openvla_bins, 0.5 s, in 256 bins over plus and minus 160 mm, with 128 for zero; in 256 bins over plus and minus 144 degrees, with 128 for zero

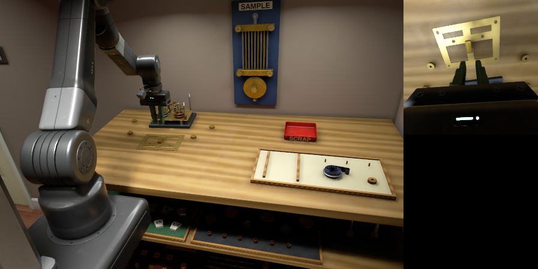R -172 -56 1197, 8 88 47, -96 -6 28, 20. Base. Camera 592, -8 -88 -47

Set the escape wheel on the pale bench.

133 44 188 129 140 135 46 128 128 128
